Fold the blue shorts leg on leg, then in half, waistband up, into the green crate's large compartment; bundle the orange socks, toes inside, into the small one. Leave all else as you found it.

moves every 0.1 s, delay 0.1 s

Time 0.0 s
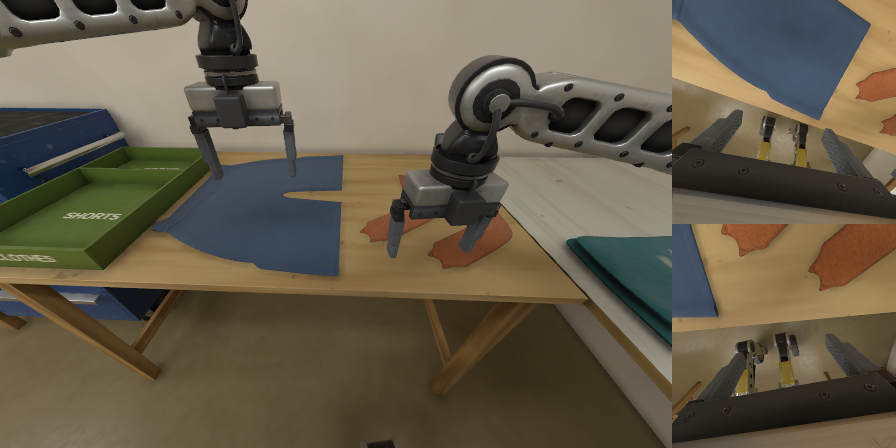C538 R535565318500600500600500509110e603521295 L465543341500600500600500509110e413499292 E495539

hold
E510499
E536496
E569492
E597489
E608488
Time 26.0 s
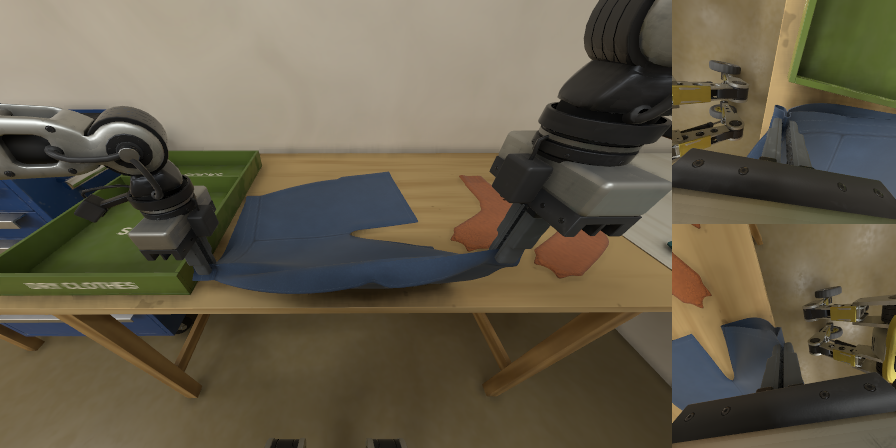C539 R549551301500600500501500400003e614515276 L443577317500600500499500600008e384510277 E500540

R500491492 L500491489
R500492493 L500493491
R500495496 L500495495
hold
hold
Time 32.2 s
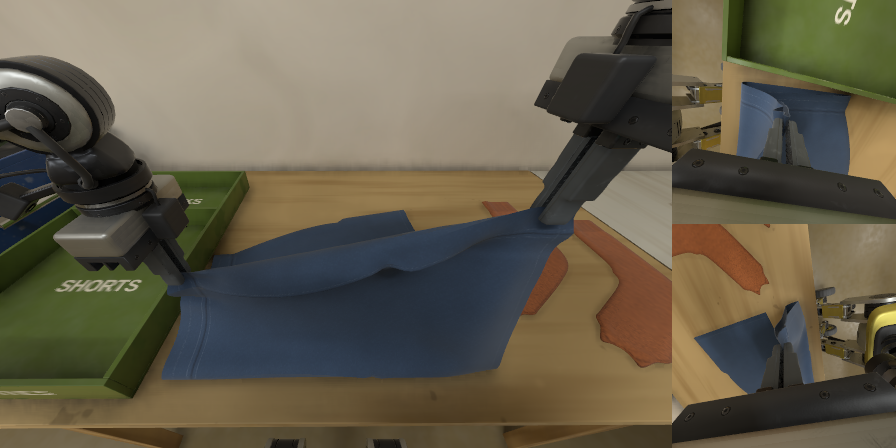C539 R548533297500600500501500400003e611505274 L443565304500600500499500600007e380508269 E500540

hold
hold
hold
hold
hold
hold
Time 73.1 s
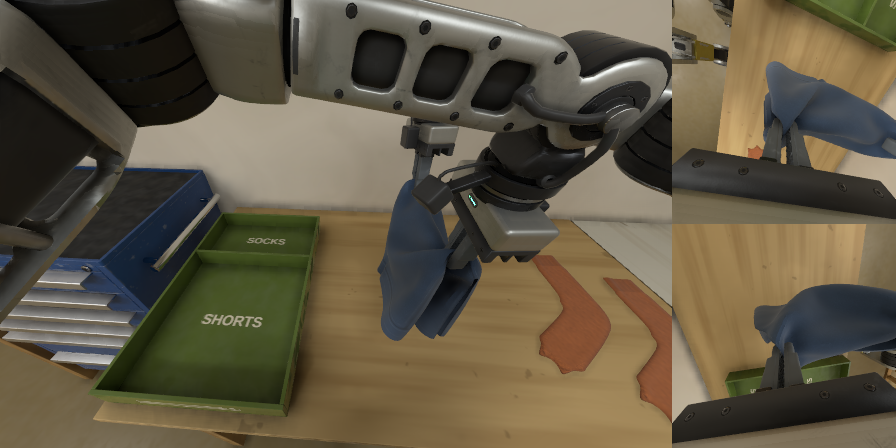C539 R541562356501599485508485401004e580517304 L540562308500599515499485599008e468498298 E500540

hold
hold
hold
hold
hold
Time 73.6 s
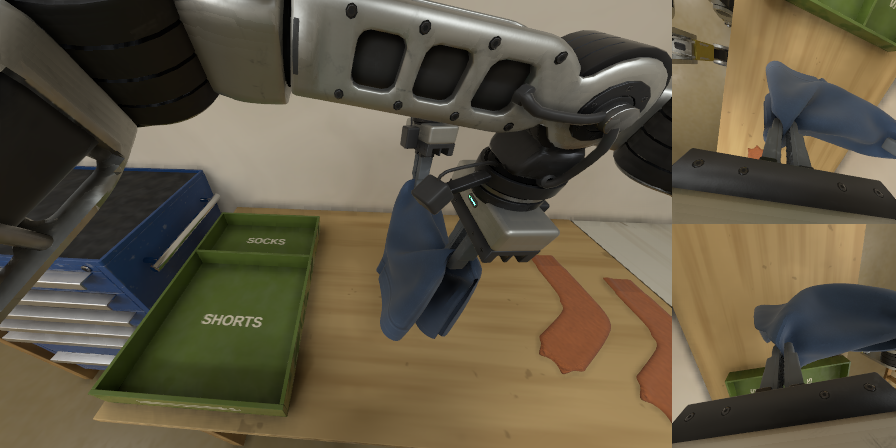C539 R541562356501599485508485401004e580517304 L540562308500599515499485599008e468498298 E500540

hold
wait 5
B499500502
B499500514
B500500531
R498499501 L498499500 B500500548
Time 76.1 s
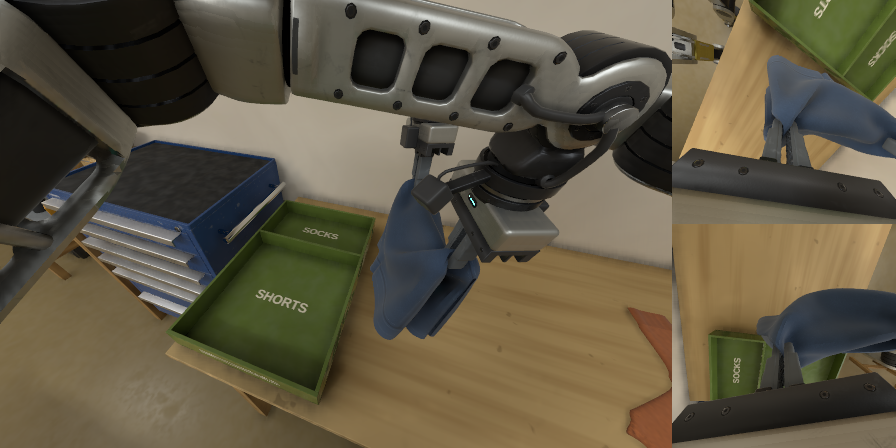C539 R541561356501599485508485401004e580517304 L540562308500599515499485599008e468498298 E500540

B500500514
B500500515
B500500516
B500500517
B500500517
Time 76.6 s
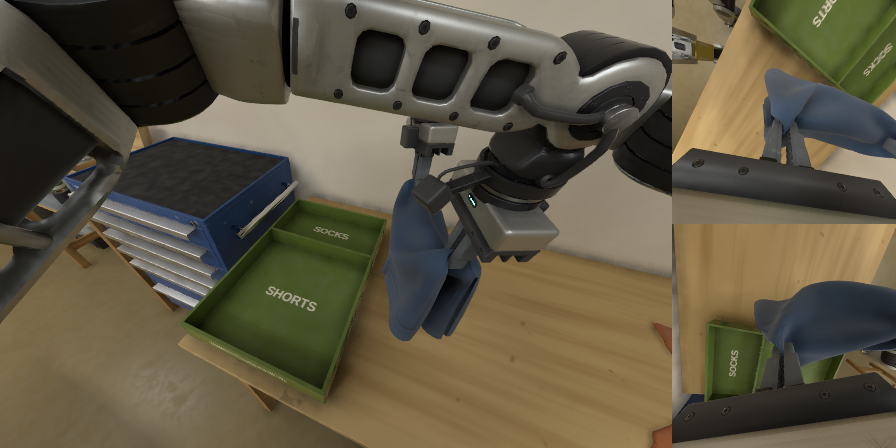C539 R541561356501599485508485401004e580517304 L540562308500599515499485599008e468498298 E500540

B500500517
B500500518
B500500518
B500500518
B500500518
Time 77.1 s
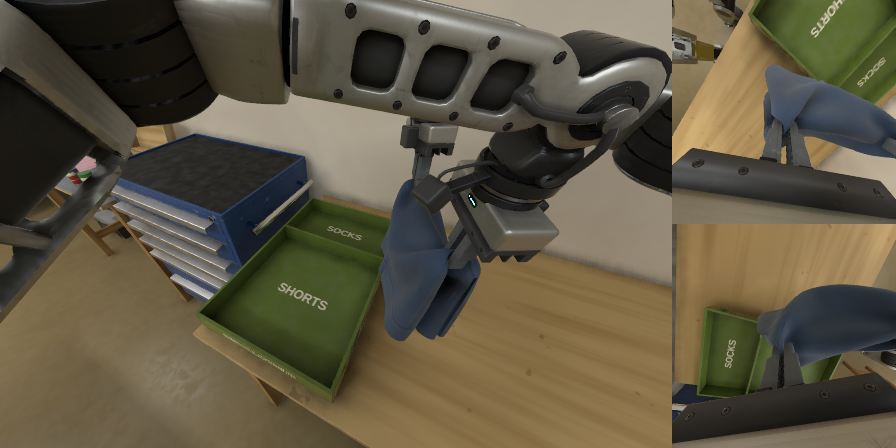C539 R541561356501599485508485401004e579517305 L540562308500599515499485599008e468498298 E500540

B500500517
B500500517
B500500516
B500500516
B500500515
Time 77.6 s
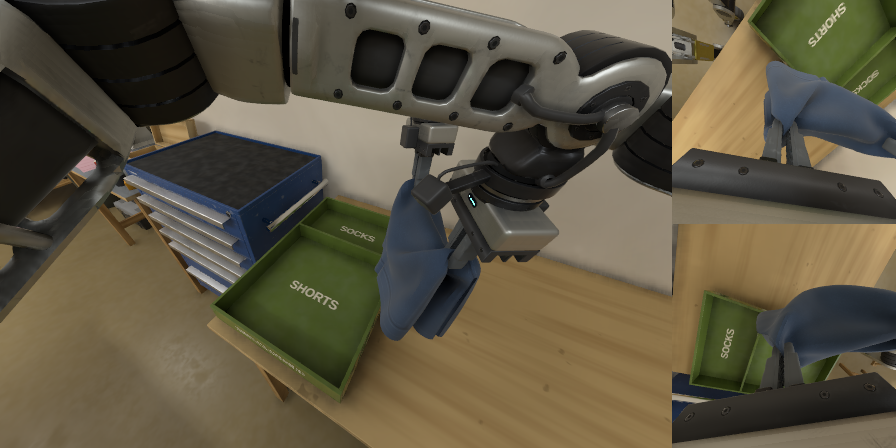C539 R541561356501599485508485401004e580517304 L540562308500599515499485599008e468498298 E500540

B500500514
B500500513
B500500512
B500500511
B500500509
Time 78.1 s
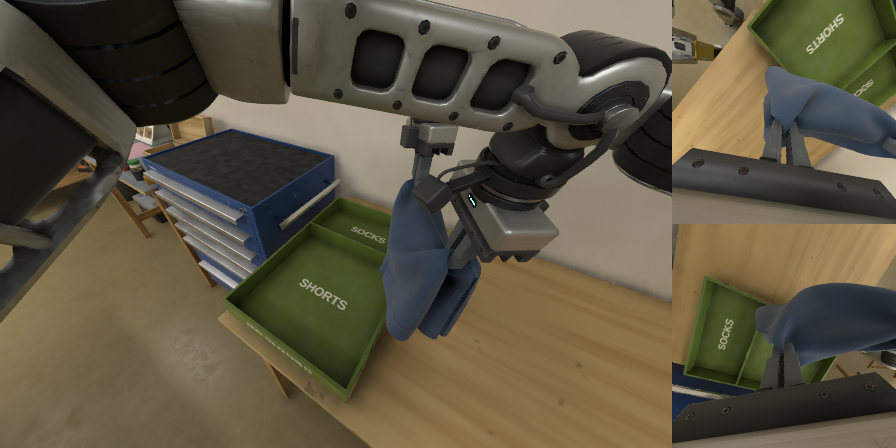C539 R541561356501599485508485401004e580517304 L540562308500599515499485599008e468498298 E500540

B500500508
B500500506
B500500505
B500500504
hold
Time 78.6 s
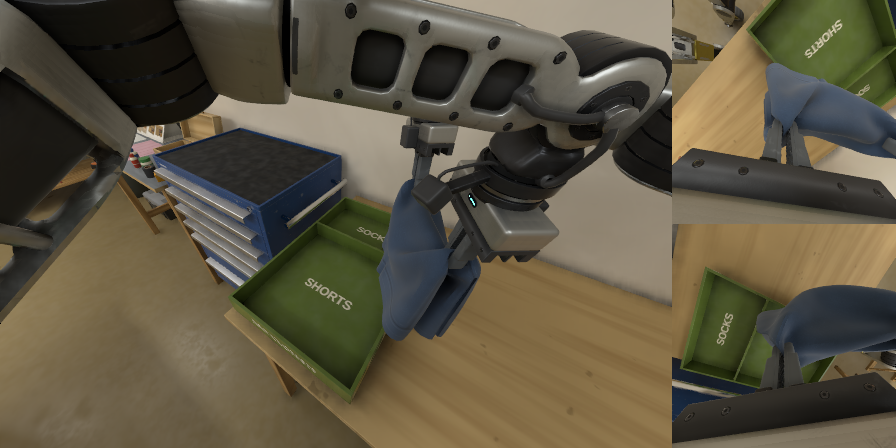C539 R541561356501599485508485401004e579517304 L540562308500599515499485599008e468498298 E500540

hold
hold
hold
hold
hold
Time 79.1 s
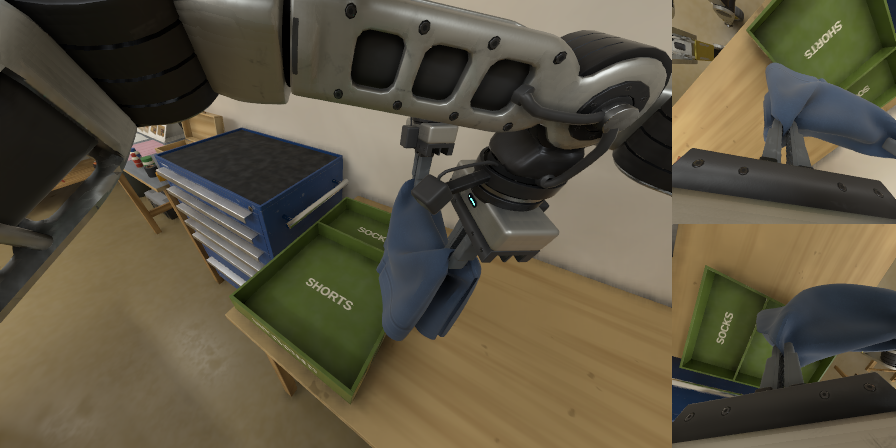C539 R541561356501599485508485401004e580517304 L540562308500599515499485599008e468498298 E500540

hold
hold
hold
hold
hold
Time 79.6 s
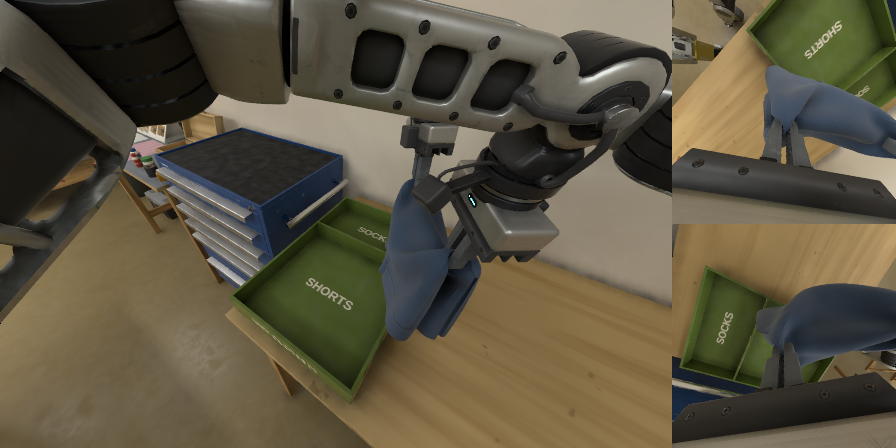C539 R541561356501599485508485401004e580517304 L540562308500599515499485599008e468498298 E500540

hold
hold
hold
hold
hold
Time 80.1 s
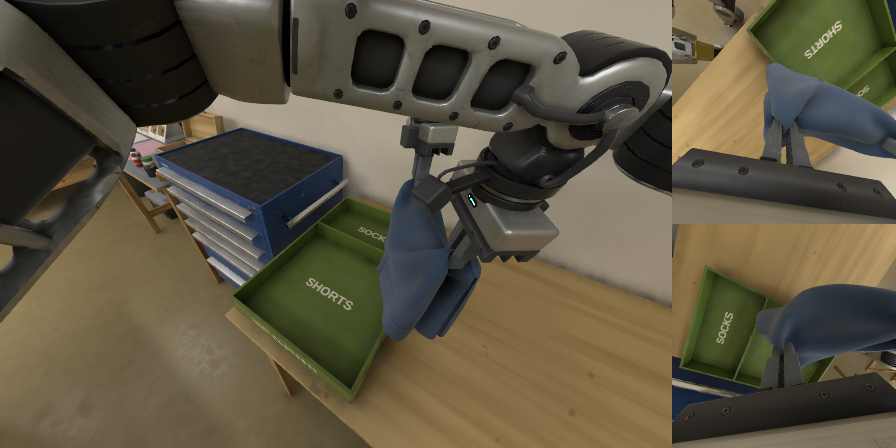C539 R541561356501599485508485401004e580517304 L540562308500599515499485599008e468498298 E500540

hold
hold
hold
R497500501500502501500 L496500501500501500500
R494500503500503502500 L491500503500503501500
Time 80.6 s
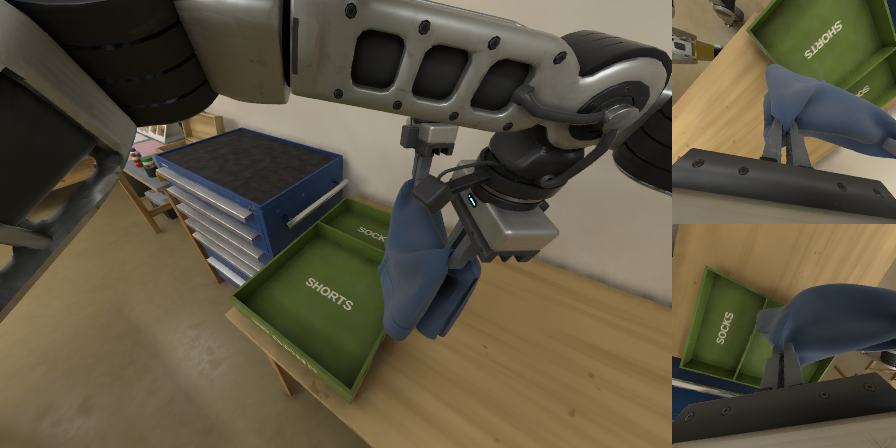C539 R541561356501599485508485401004e580517304 L540562308500599515499485599008e468498298 E500540

R492500505501503502500 L487499505499503502500
R491499506501503502500 L486499506499503502500
R489499506501504502500 L485499506500504502500
R488499506501504503500 L482499507501504502500
R487499507502504503500 L480498507500504502500
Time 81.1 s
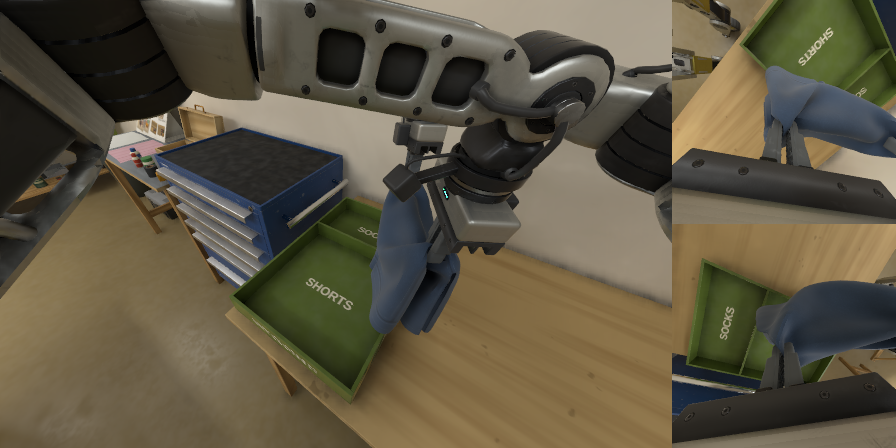C539 R537561358497599486502486401004e576517305 L533562311498599515506485599008e463498300 E500540

R486499507502504502500 L479498508500504503500
R485499508502504502500 L477499508500504503500
R484499508502505503500 L476499509500505503500
R483498508502506503500 L474499510500505503500
R482499509503505503500 L473499510500505504500
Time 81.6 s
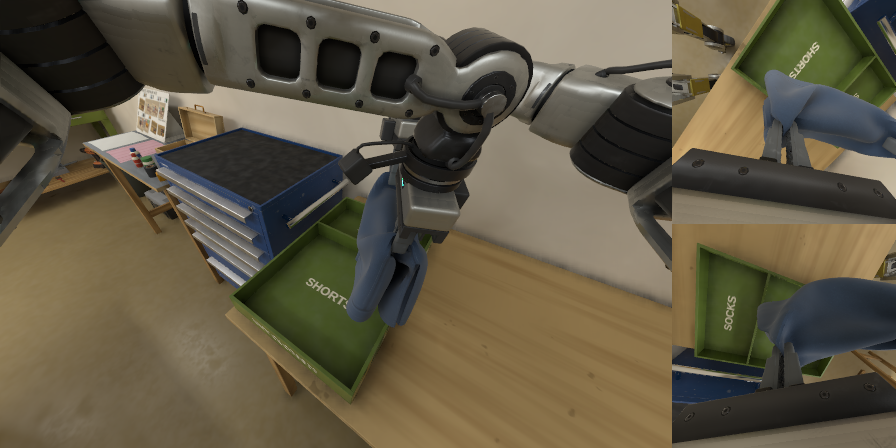C539 R528561363490599490494490401004e571518307 L520561316495599516515485598008e453497302 E500540

R481499509503505504500 L472499510501506504500
R480499508503506504500 L471499510501506504500
R480499509503507503500 L470498510501505504500
R479499509503506503500 L470499511501505504500
R479499508503506504500 L470499511501506505500
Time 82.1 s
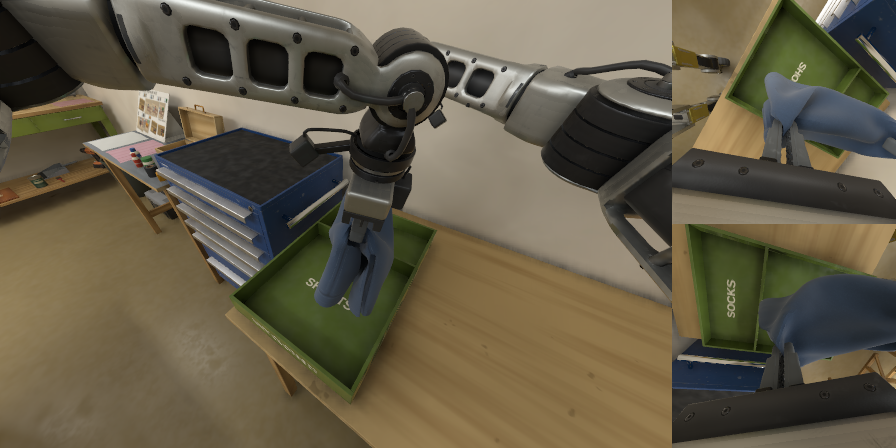C539 R518561368483599497483494402004e565518308 L505561321490598518526485595008e441497302 E500540

R479499508503506504500 L469499511500506505500
R479499508503506504500 L469499511501506504500e478497495
R478499508504506503500 L469500511501506504500
R478500507504506503500 L469500510501505505500
R478500507504506503500 L470499510501505505500
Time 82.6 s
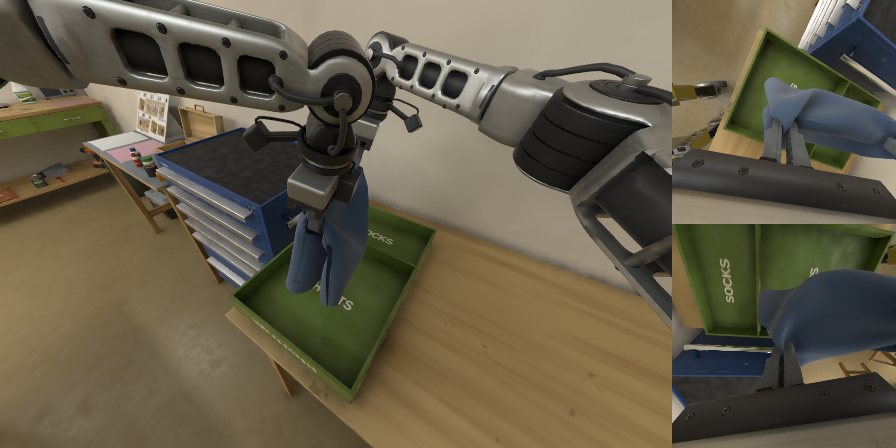C539 R507560371478597503474497403004e558519309 L490561327485597521537486592008e429496301 E500540

R479499507503507504500 L471499510502505504500
R479499506503506504500 L472500509502505504500
R480500506504505503500 L472500509501505504500
R481500506504505502500 L473500509501505504500
R482500506503506503500 L475499508501504504500
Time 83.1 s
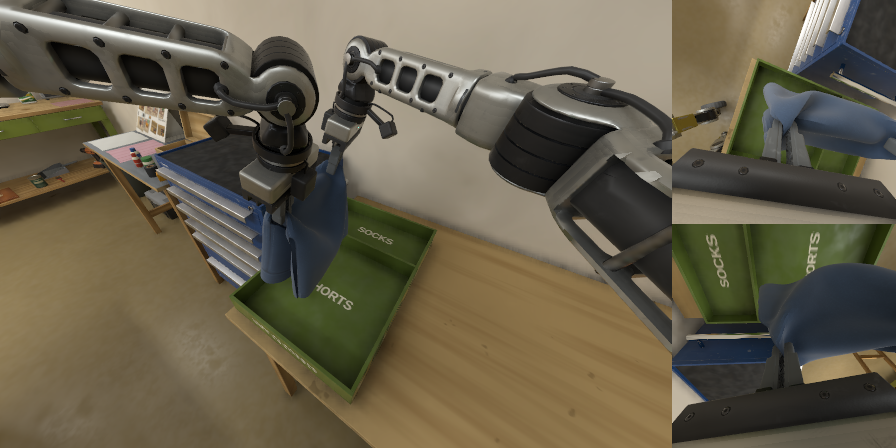C539 R495561375472595513463502407004e551519309 L473561333479595525547487587008e417497298 E500540

R482500505503505503500 L476499508502504504500
R483500504503504502500 L477500507502504503500
R484500503503504502500 L479500506501503503500
R485500503503504502500 L481500506501503503500e489499493
R488500503503504502500 L483500506501503503500
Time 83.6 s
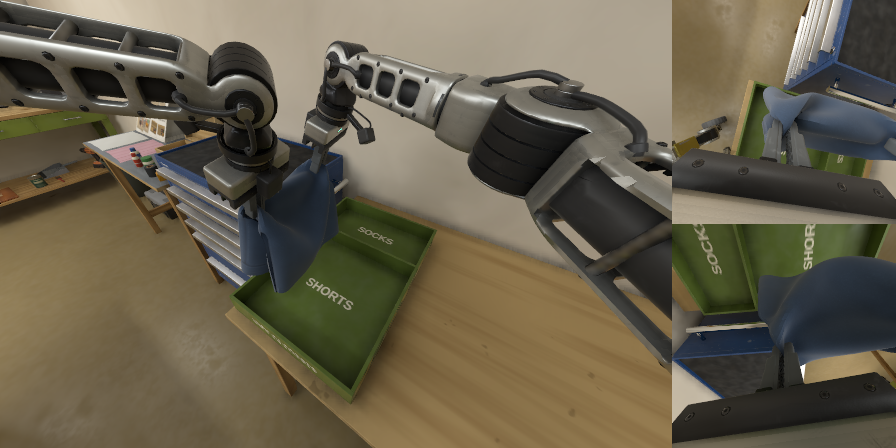C539 R486561377470593519456504410004e545520309 L462561336476593529554488584008e409499294 E500540

R489500503502503502500 L484500505501503502500
R489499502502503502500 L486499504501502502500
R490499502502503501500 L488500503501502502500
R493499502 L491500503
R496500501501501500500 L495500502
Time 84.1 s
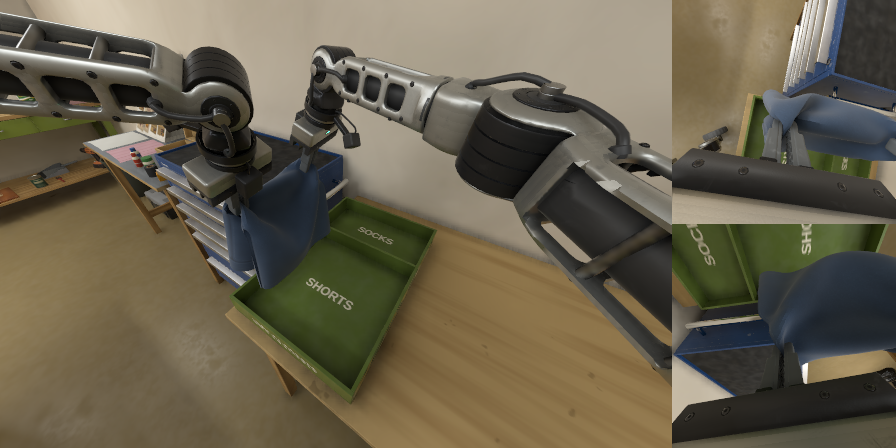C539 R480561379468592525450506414004e542520309 L454561339474591532558488581008e404499291 E500540

L498499501
hold
hold
hold
hold
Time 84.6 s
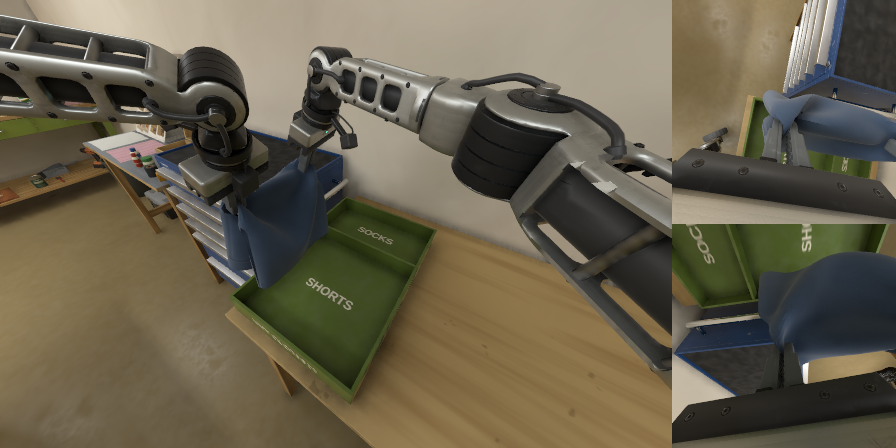C539 R479561379468591526449507414004e540520308 L452561340474591532558488580008e402500291 E500540

hold
hold
hold
hold
hold
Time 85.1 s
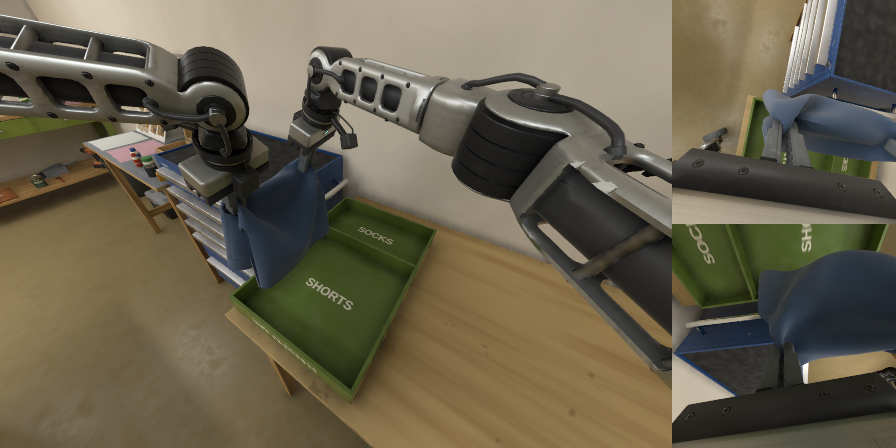C539 R479561379468591526449507414004e541520308 L452561340474591532558488580008e403500291 E500540

hold
hold
hold
hold
hold
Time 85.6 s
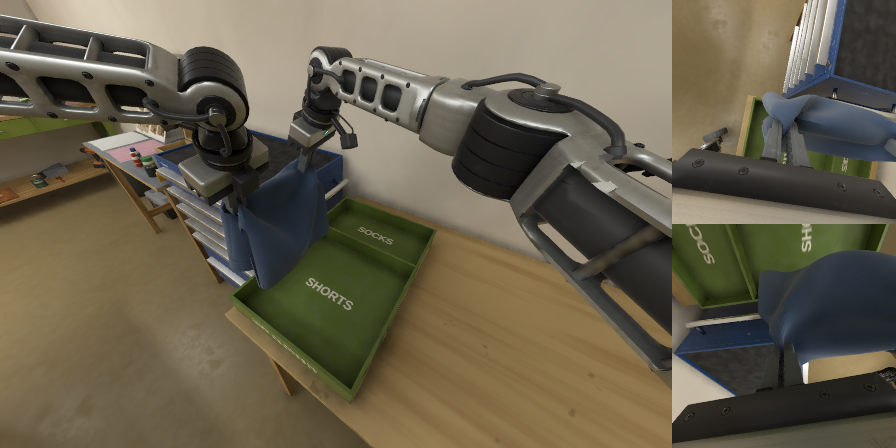C539 R479561379468591526449507414004e541520308 L452561340474591532558488580008e403500291 E500540

hold
hold
hold
hold
hold
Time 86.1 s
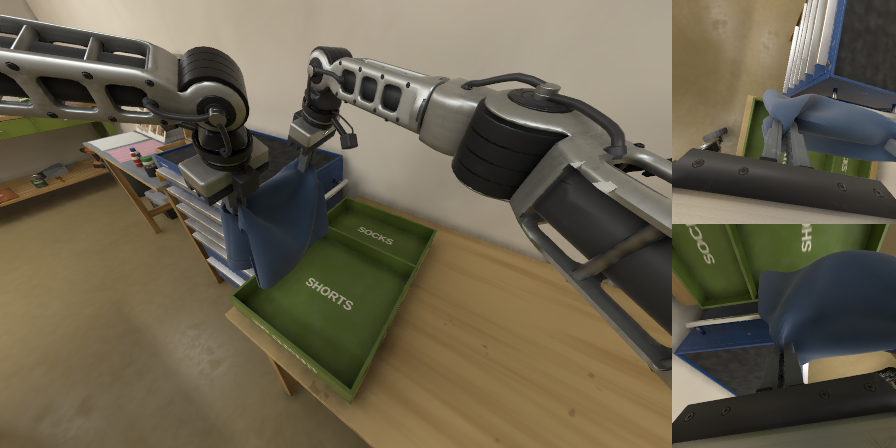C539 R479561379468591526449507414004e541520308 L452561340474591532558488580008e403500291 E500540

hold
hold
hold
hold
hold
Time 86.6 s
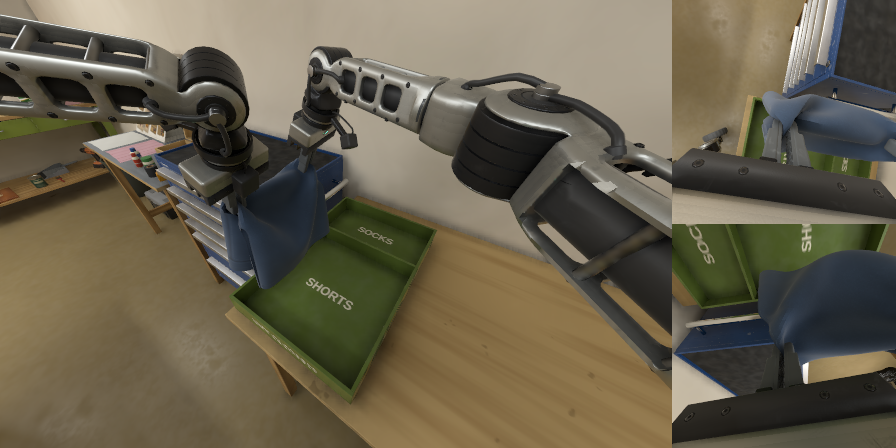C539 R479561379468591526449507414004e541520308 L452561340474591532558488580008e403500291 E500540

hold
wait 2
R499503501 L499503500501500501500
R498506501501500501500 L498507501
R498509502 L498510501
R498510502502501500500 L497510502501500501500
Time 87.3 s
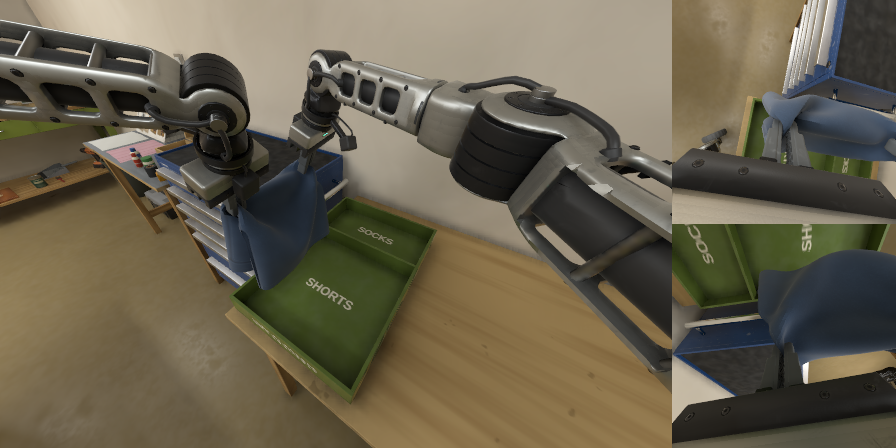C539 R479562379468591526450507414004e541521309 L452563340473590533559488580008e403500291 E500540

R497512502502501500500 L496512502
R496513502502501501500 L496513502501500501500
R496514503 L496514502501500501500
R496514504502501501500 L496514503501500502500
R495515504502500501500 L495515503501500502500
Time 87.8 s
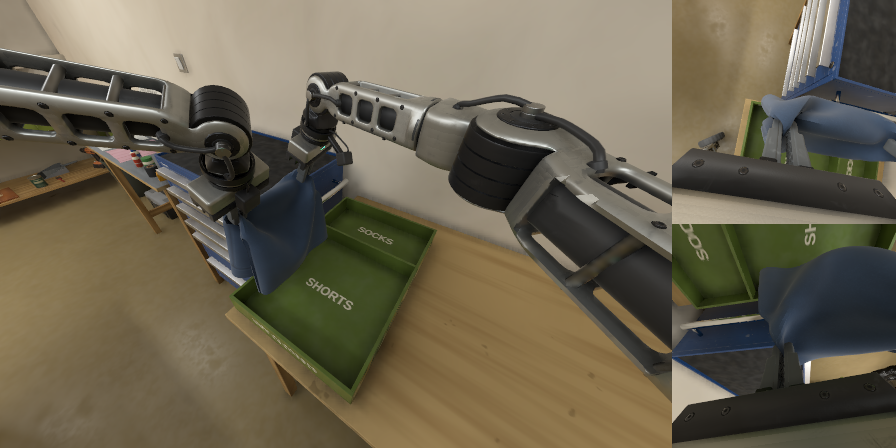C539 R477568380467590529448508415004e541524309 L450568341472590534559488580008e402503292 E500540

R494515504502500501500 L494515504501500502500
R493514504502501502500 L494514504501500502500
R493514504503501502500 L494514504502500502500
R496513503 L496512502e502502502
R500511500501500501500 L499511500
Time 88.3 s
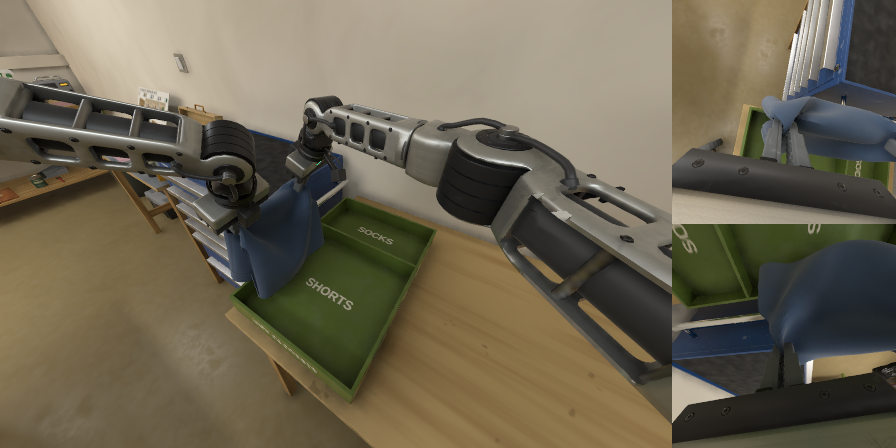C539 R474576382466588532448510415004e539529309 L447577343469588536559488580008e402507294 E500540

R506508497500500501500 L505508497500500501500
R512506493499499501500 L511507492
R516505490 L516505489
R518505488498499501500 L518505488
R518506487498499501500 L518505487
